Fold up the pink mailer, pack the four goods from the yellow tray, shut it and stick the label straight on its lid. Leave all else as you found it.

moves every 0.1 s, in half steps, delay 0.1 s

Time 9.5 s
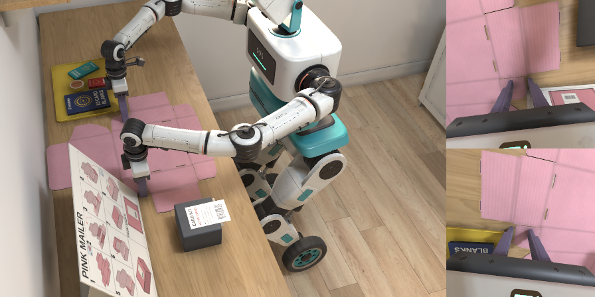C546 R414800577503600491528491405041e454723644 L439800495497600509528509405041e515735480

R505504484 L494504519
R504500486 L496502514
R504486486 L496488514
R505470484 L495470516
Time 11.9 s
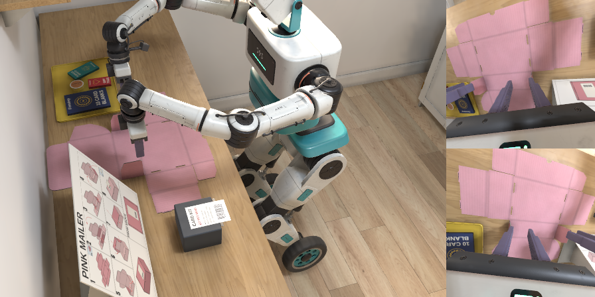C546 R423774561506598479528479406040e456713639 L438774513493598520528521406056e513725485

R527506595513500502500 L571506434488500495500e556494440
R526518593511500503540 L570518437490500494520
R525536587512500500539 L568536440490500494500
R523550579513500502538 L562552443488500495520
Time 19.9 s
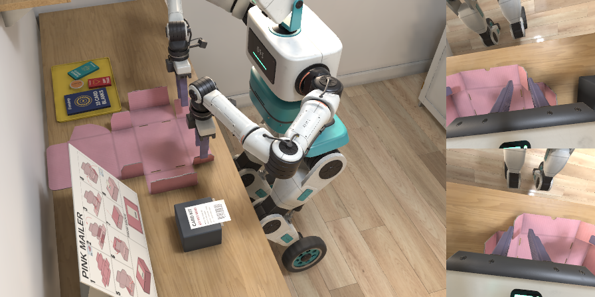C546 R467783579503599489528489405041e460709662 L484783522496599511529511405041e539729461

R522522427480498493500e489516472 L479524575521500505500
R516548441480498493500e488530486 L484548559523500504500
R510568460481500494500e487544500 L490570540521500505500
R507566476482500496500e490546510 L492566523519500506500
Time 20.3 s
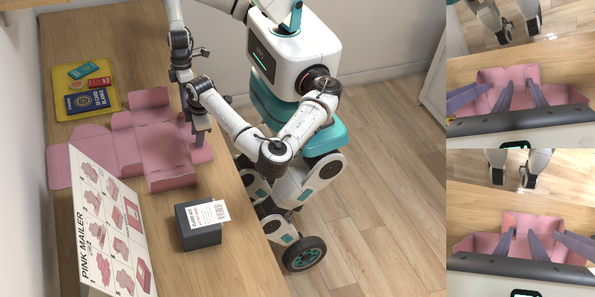C546 R471788565508597476528475407040e458711655 L480788536493597524528525407040e533732464

R503548494487500498500e494536519 L499546507512500505500
R498498508e504504523 L502496492504500503500
R493440517503500501500e511470521 L505442484497500499500
R494406519508500502500e515450507 L506406481492498498500e493444504
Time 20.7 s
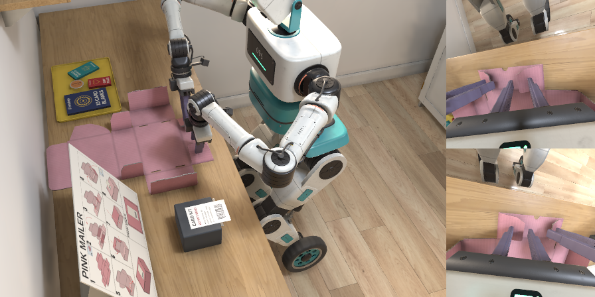C546 R472792564509595470527469409040e457717658 L480792537491595530527531409040e537738462

R493406515514500504515 L505404479488494495515e485440510
R484442504514500504500 L500432479492472490500e494454506
R475484491513500502529 L500464479500448488529
R471512484513500502500 L497486479503436489500
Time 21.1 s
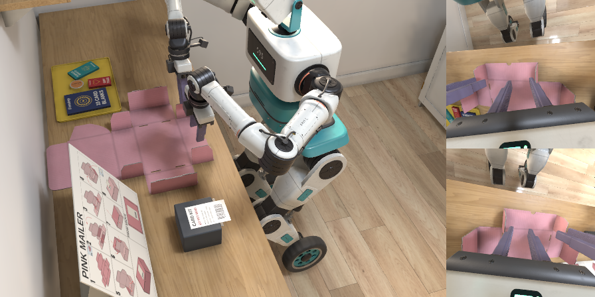C546 R469777566506597478528477407040e460707657 L481775532492597523542525413059e536727463

R472520481511500503538 L497496481503434489515
R472524481511500503500 L497498481505434488500
R471524480511500503515 L496498480506434490515
R471522480509500504500 L497498479504434491500
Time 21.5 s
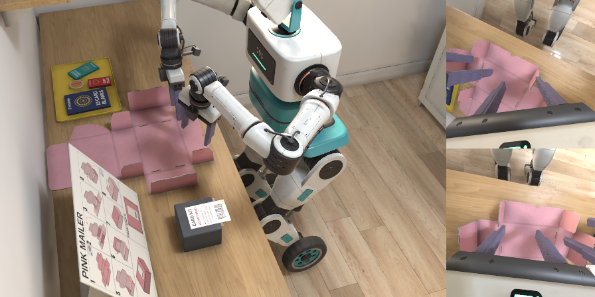C546 R463781562505599487528486405094e458707647 L480774528488597522581522445094e539725461

R470522482509500504514 L498498480504432491514e515486494
R470524482509500504500 L497498481505432488500e513484495
R472524481509500504515 L497498481506434490515
R472522481511500503500 L497498479504434491500
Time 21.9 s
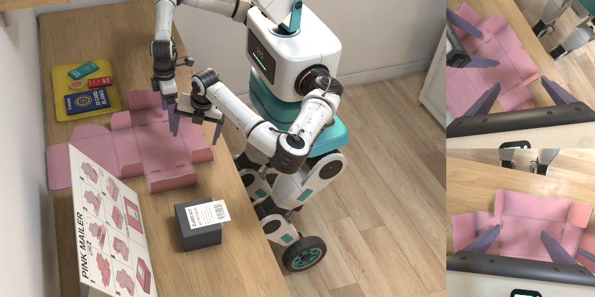C546 R456786558502600494529494404123e458709638 L479773524486597518598516493123e542723460

R473520483509500504500 L498498480504438491500
R483512489505500504500 L499498489503462494500
hold
hold
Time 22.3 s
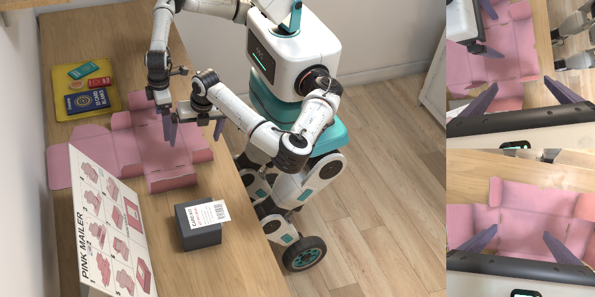C546 R451790555500600500529500404128e458711629 L479773520485598516595511529128e543722460

R500500500500500500500
hold
hold
R488526486 L507516501
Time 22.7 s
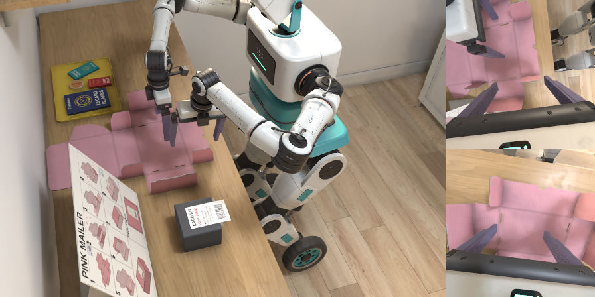C546 R451790555500600500529500404128e458711629 L479773521485598516595511528128e543722460

R477550474 L511532503
R479554475 L508544502
R487544484 L503546501
R494536494 L500546500
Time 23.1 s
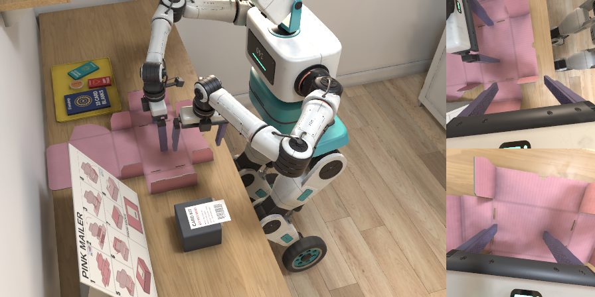C546 R448799551500600500529500404128e458716624 L481780521485598516595511528128e544724459

R499530498 L499542498
R500532500 L496528497
L494512497
L484502495
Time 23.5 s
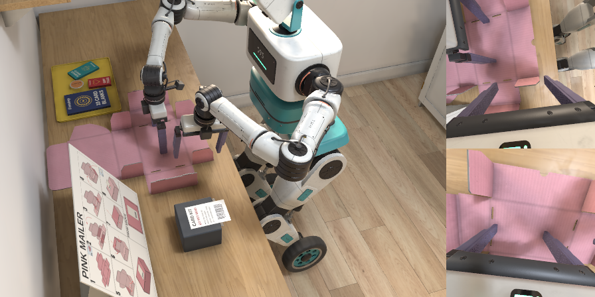C546 R447800550500600500529500404128e457718623 L481787521484598515595511528128e545728458

L476498493
L473488492
L470478491
L461474487
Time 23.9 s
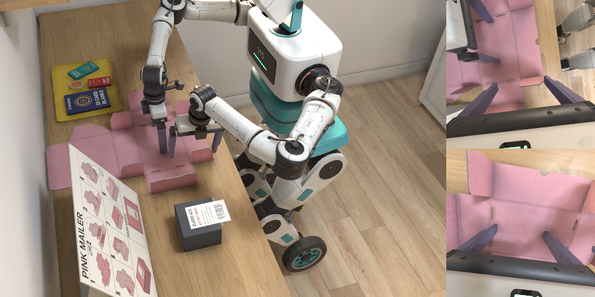C546 R447800550500600500529500404128e457718623 L477785520485598516596510528128e543728459

L454476486e480480513
Re500504496 L447480483
L439484481
L437492480
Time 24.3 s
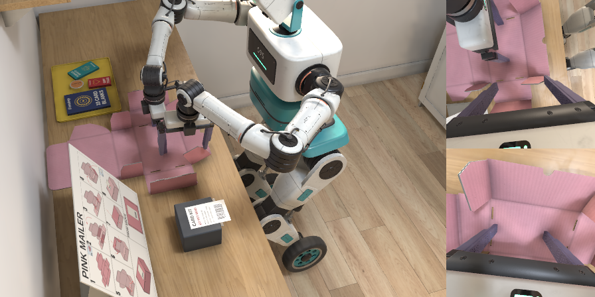C546 R447800550499600500528500404127e458718623 L469779518487598516596508528128e538724462

L437502480
L438512479
L441520480
L447528483
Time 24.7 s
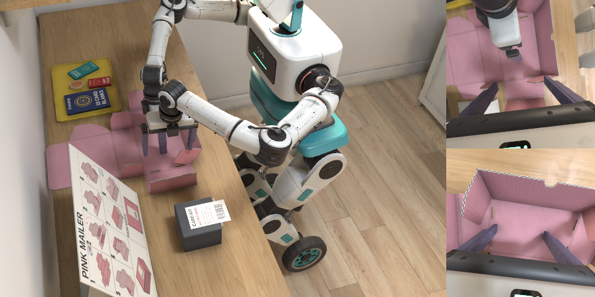C546 R447800550499600500528500404127e458717623 L457778514487598517596508528128e531724466

L457528485497498504500
L475504488500498496500
L487476493501500490500
L468466492502500492500
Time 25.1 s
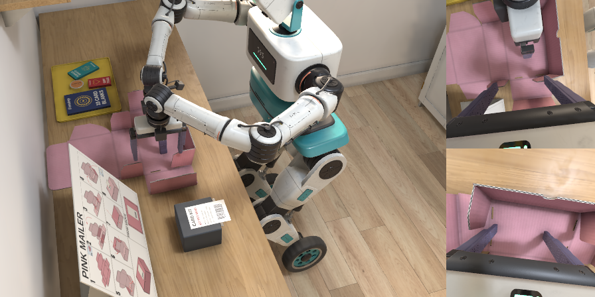C546 R447800550500600500528500404127e458717623 L451778512490598517596504529128e526724470

L446478484501500493500
L429494479
L428506478
L453508485
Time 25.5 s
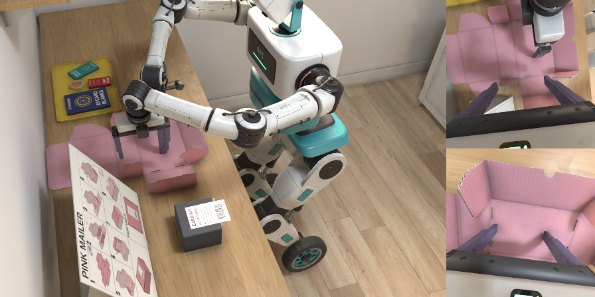C546 R447800550500600500528500404127e458717623 L440774509495598519596499528128e516722480

hold
hold
L496504497
hold
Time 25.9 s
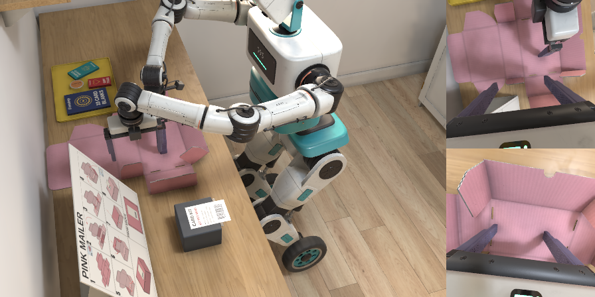C546 R447800550500600500528500404127e458717623 L436774508494598518596500529128e513722486

hold
L495504498
L494506497
L494508497
hold
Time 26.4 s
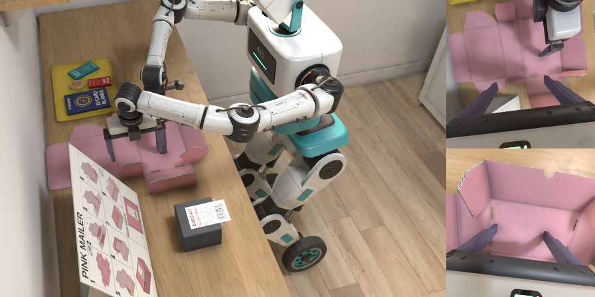C546 R447800550500600500528500404127e458717623 L436775507494598518596500529128e512722486

hold
hold
L497530499
L500558500
L502570499
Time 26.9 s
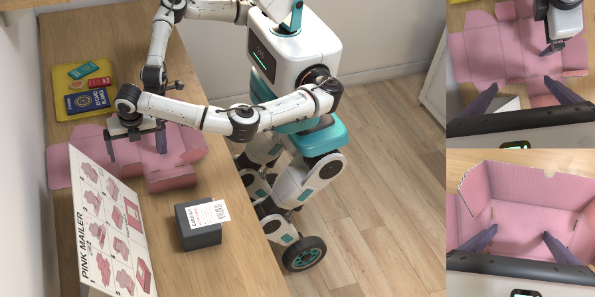C546 R447800550500600500528500404127e458717623 L435777508494598518596501529128e512723485

L502562499
L508540502
L519514506502500499500
L524488507503500496500
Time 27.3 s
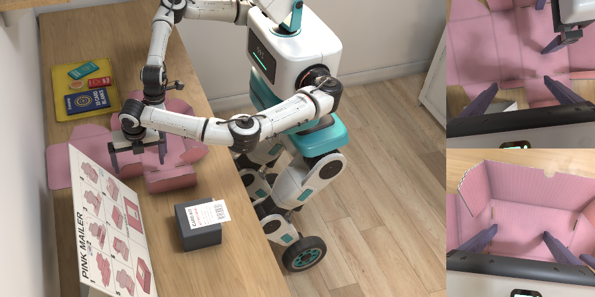C546 R447800550500600500528500404127e458717623 L437789508494598518596500529128e514729482

L532474508503500489500
L538466511505502484500
L549464514506502478500
L561470517505500477500
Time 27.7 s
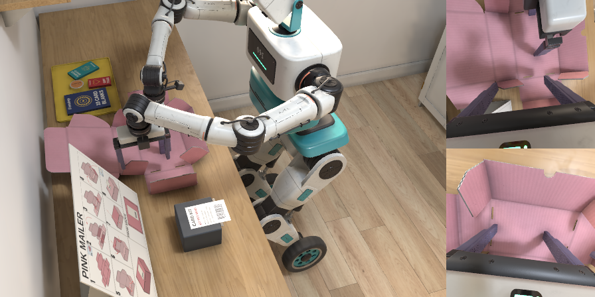C546 R447800550500600500529500404127e458717623 L443783510498598520596496529128e516726480

L567478518505500477500
L570496519506502481500
L565510519
L559522516502500495500
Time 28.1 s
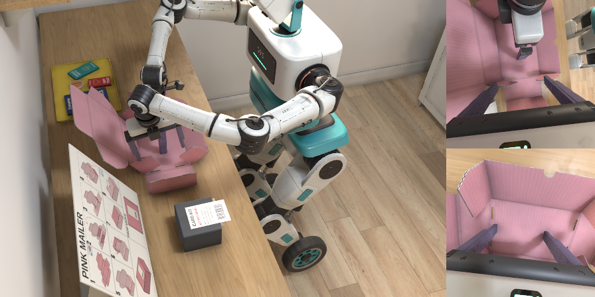C546 R447800550500600500529500404127e458717623 L456777514509597523595484528128e520724476

L547530511501500497500
L528532505499500503500
L513534502497500504491
L499526498501500497500
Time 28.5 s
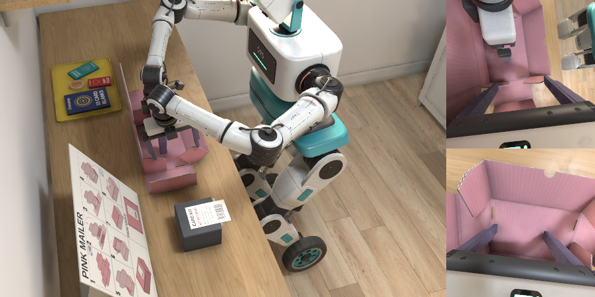C546 R447800550499600500529500404127e458717623 L465780517506597522595488528127e527727469

L491522496503500489482
L485522494502500487500
L485522494501500486479
L485524494
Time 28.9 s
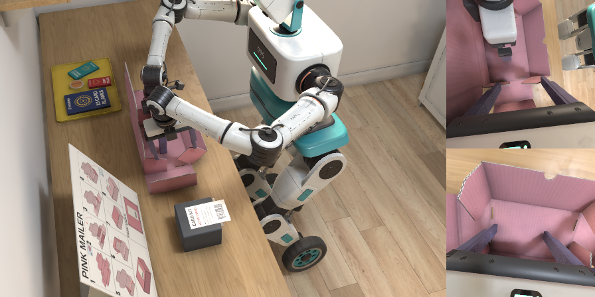C546 R447800550499600500529500404127e458717623 L464780516509597523595485528110e526727470

L488524495500500496489
L483524493
L485526494500500500486
L483528493497500506500e503502496
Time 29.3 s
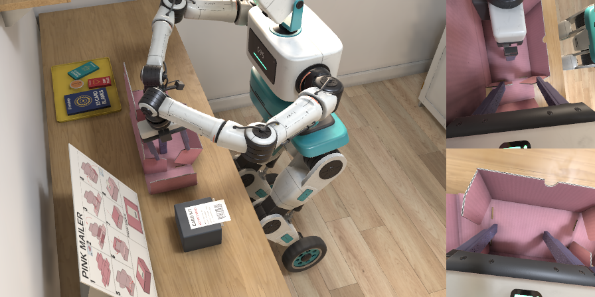C546 R447800550499600500529500404127e458717623 L462781515512596524594482528087e523727473

L491528496496500509486e514502488
L491530496496500514500e516506484
L494528497496500514485
L493530495493502513500
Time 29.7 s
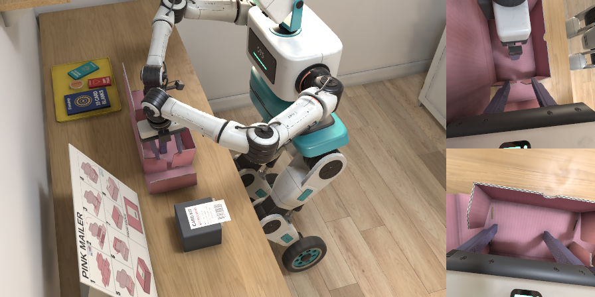C546 R447800550499600500529500404127e458717623 L459781515503598522595490529059e525726471

L493528495495502512500
L496536497497500506500
L499542498498500501500
L501542497
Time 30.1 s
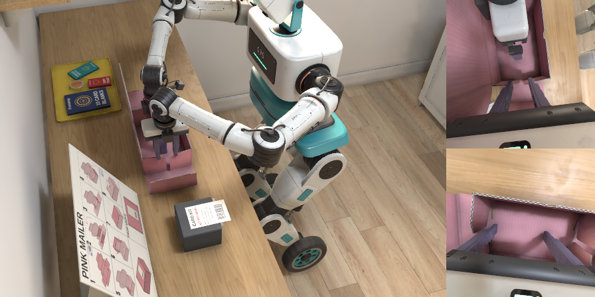C546 R447800550499600500529500404127e458717623 L457783514493598519596501529043e528727468

hold
hold
R500496500
R500460500
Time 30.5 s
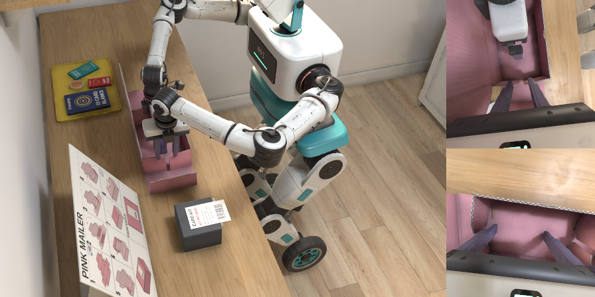C546 R447800550499600500529500404128e458717623 L457783514492598519596502529042e529727468

R497428499
R495418503497500499494 L503540496
R491418516494500497500 L500540496
R485422535488500495500
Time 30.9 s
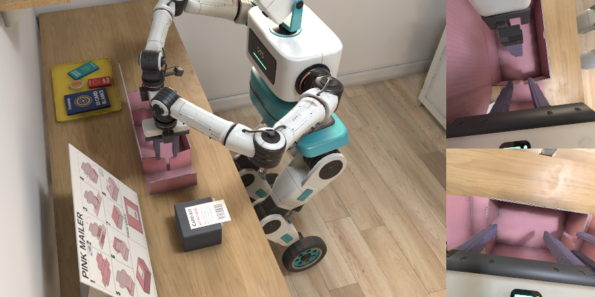C546 R447785551500600498529498404128e459712625 L457783514492598519596502529042e529727468

R479442557485500494500
R473468576483500493500
R471486584483500493503e503506614
R470494587485500493506
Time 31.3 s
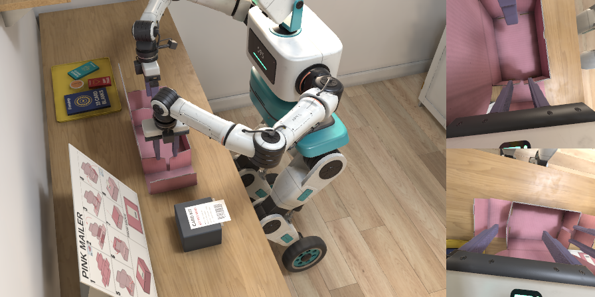C546 R443773565503599486528485405122e458708644 L457783514492598519596502529042e529727468

R472500586485500493500
R473510581485500494500 L501540497
R483544548
R494580506502500499497
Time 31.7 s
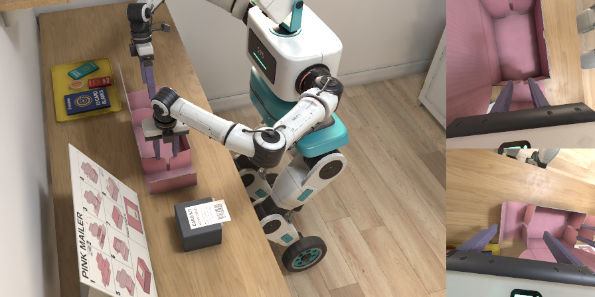C546 R438774584507596474528473408128e461713668 L457783514492598519596502529042e529727468

R500598479509500500500e485526476
R504596473512502500492e481518456
R503576476511502503500
R501554481509500504500
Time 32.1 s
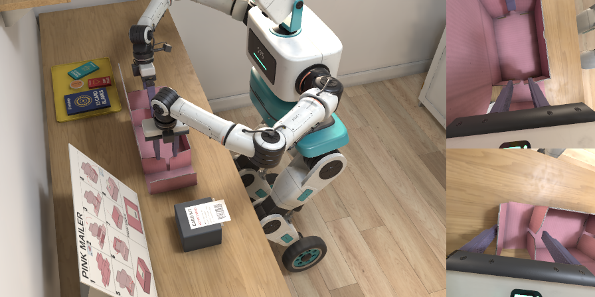C546 R439793580506598480528479406120e459719665 L457783514492598519596502529042e529727468

R500530484505500502500
R500512484
R503506480
R503504480
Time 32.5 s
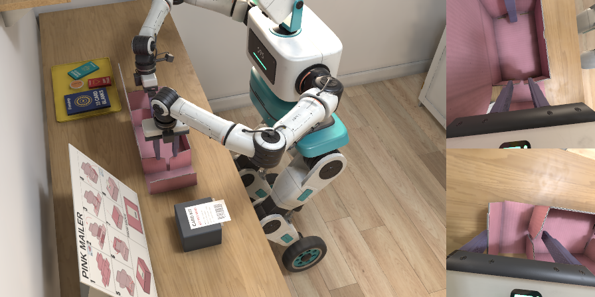C546 R440798577504599484528483405121e457720660 L457783514492598519596502529042e529727468

hold
R501500486
R503488485
R502472483
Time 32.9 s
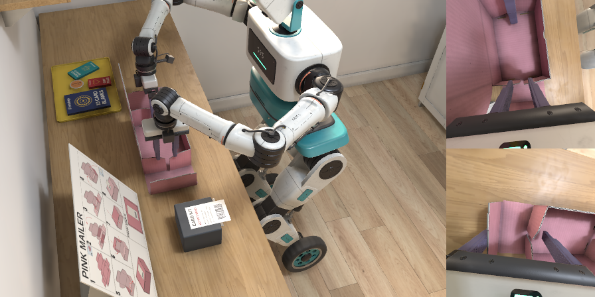C546 R440798577504599485527485405122e457720658 L457783514492598518596502529042e529727468

R504458477
R507452471
R508450461
R510456456
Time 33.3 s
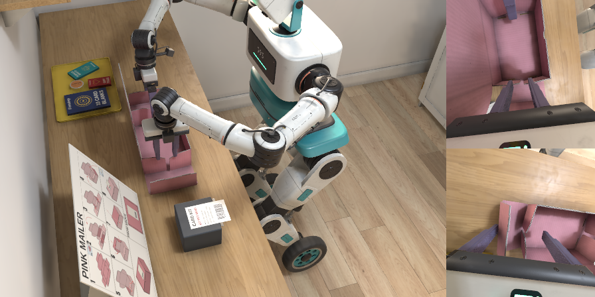C546 R440789574504599485527485405122e457717657 L457783514492598518596502529042e529727468

R509474466
R503494480
Re501496502
hold
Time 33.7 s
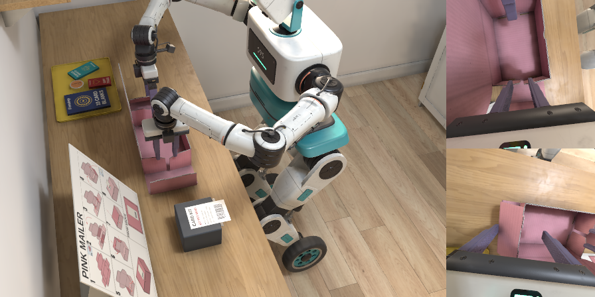C546 R442783570504599485528485405121e457714653 L457783514492598519596502529042e529727468

hold
R493500513488498495507
R484498534478498494506
R480520547470500491500
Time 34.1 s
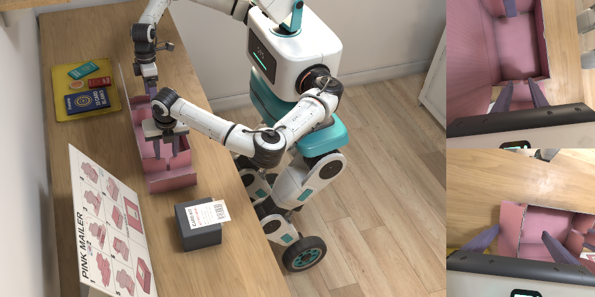C546 R441783572506598480528479406120e457714655 L457783514492598519596502529042e529727468

R484544541469500489500
R492550511475500491490
R501538481480500493484
R504502473480500493500
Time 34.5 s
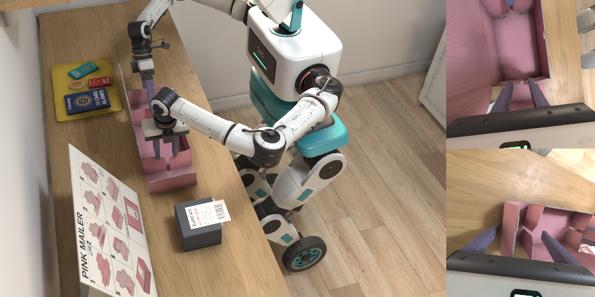C546 R439790578512591461526459413112e461724673 L457783514492598519596502529042e529727468

R501468481476500493495
R502452483470500491500
R502450483467500490491 L501540497499500494490
R503452476466500489500
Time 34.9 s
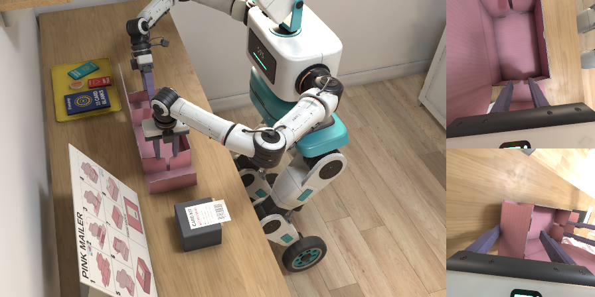C546 R440783574517581443523441423099e463728678 L457783514492598519596502529042e529727468

R505456468466500489488 L499540498500500496486
R508472457473500492500e501512502 L499540498
R509490454483500493488 L500540500500500496483
R506508469 L500538500
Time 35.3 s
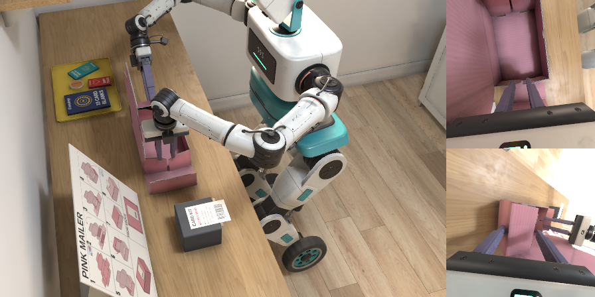C546 R442775567521566428519424437078e465732682 L457784514492598518596502529026e529727468

R500516487500500500491
R498520496503500501500
R498522496505498502491 L506536499
R498526496516498505500
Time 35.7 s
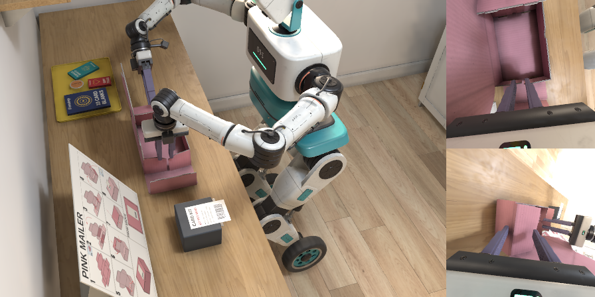C546 R443778566521566428519425437060e464732680 L456784514491598518596503529025e529727468

R501526493527500508495
R501528493531500511500
R501528493532500512495
R500528496531500515500e486464458
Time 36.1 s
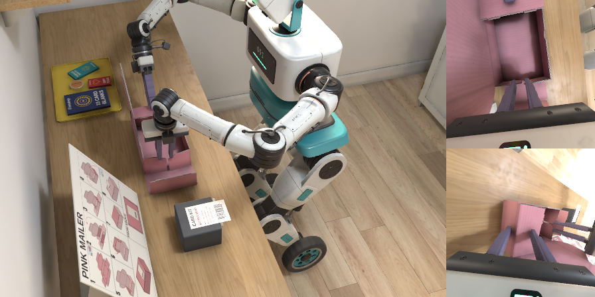C546 R442781566516580442523440423051e461728675 L456784514491598519596504529025e529727468

R502530495530502518494e490460460
R500530496527502520500
R502530495525502521494
R501530497522502524500
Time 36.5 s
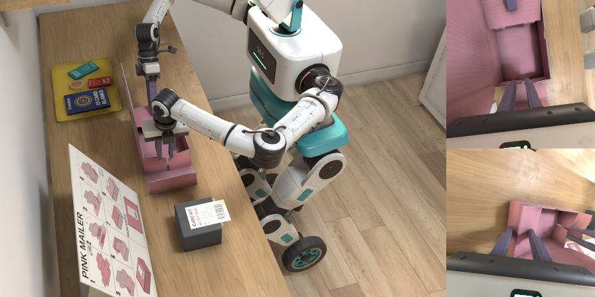C546 R442785567503592461529462412042e459719666 L456784514490598519596504529025e529727468

R501530497520504528495
R499530498515504531500
R498530496509504529497
R497530499506504531500
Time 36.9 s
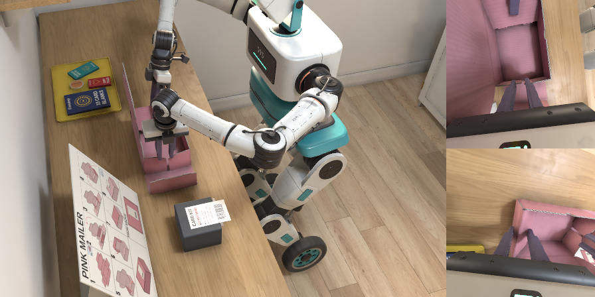C546 R442788567480594474533481408036e459712659 L456784514490598519596504529025e529727468

R497530499502504533490e500486475
R497530499501504531500
R499528494497504529482
R496524497499504528500
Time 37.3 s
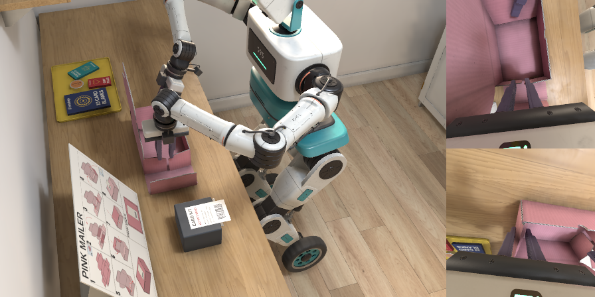C546 R442792568455587478533493406023e459709653 L456784514491598519596504529025e529727468

R497524499501504522500
R496526502502504517500
R495526507504504511500
R495524507503502505500
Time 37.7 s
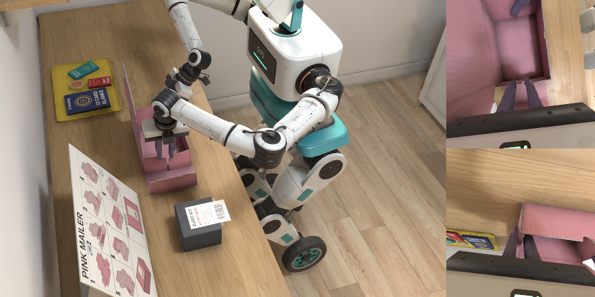C546 R442793569439577480530499404015e458709646 L456784514490598519596504529025e529727468

hold
hold
hold
hold
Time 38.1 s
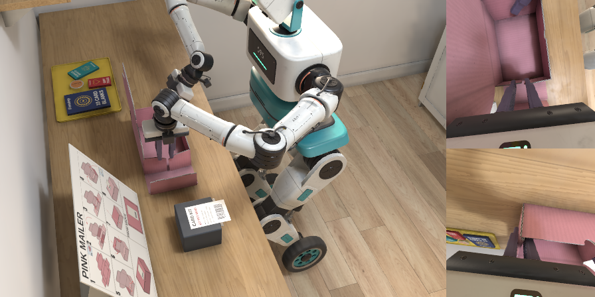C546 R442793569437575480529499404013e457710645 L456784514490598519596504529025e529727468

R496518505503502496500
hold
hold
hold
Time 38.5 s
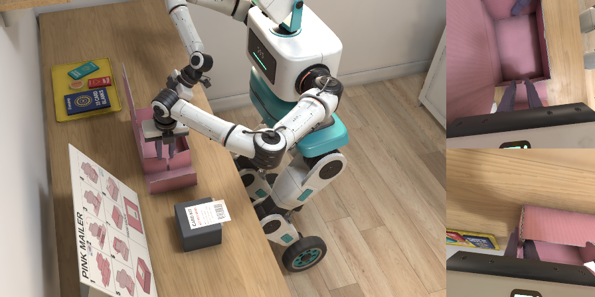C546 R442794570438576480529499404012e457710645 L456784514490598519596504529025e529727468

hold
hold
R495510503
hold
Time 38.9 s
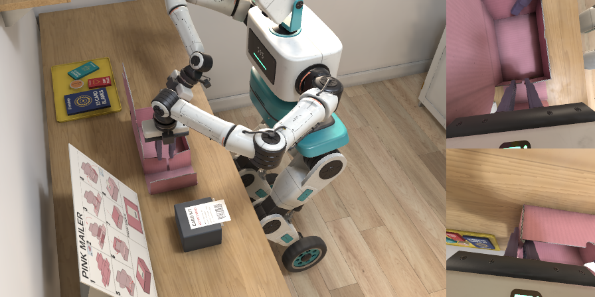C546 R442794570438576480529499404011e457710645 L456784514491598519596504529025e529727468

L507522496500500491540
L507490496500500491540
L504462507498508492530
L493450529496528497500
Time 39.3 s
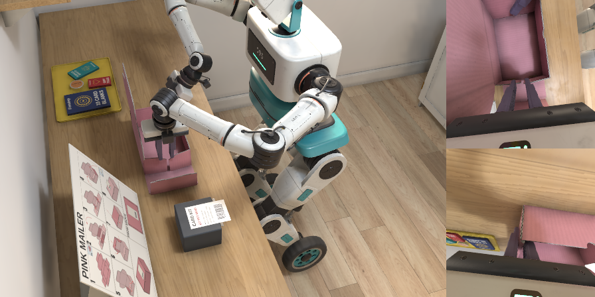C546 R441795570439577481529499404011e457710645 L457782514494598519596501528025e529727468

L485462547494546501518
L481482558492556502500
L481494561493562504489
L479496562493562504500
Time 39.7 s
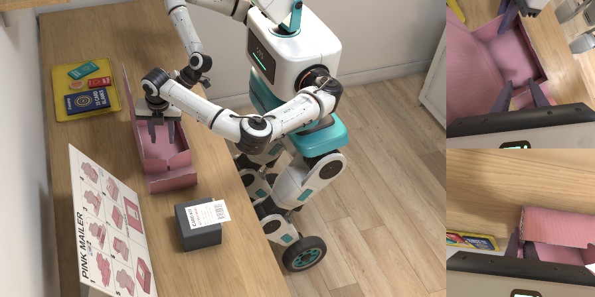C546 R441795570439577481529499404011e457710645 L454775524499599515600503492034e520722476

L478498560491562505488
L476498561491562505500
L478498560493562504489
L478498560493564504500
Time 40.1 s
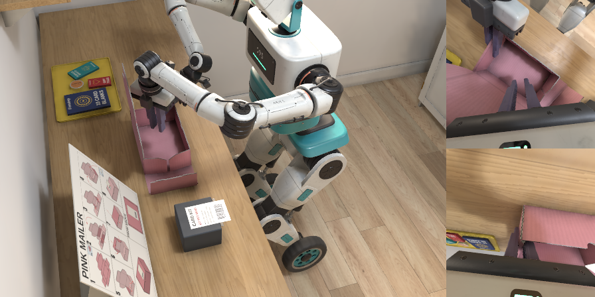C546 R441795570439577481529500404011e457710645 L449774538502600509585503447011e511721489

L476496561494564506491
L476496561494562506500
L477500563494560506500
L476506565493554504500
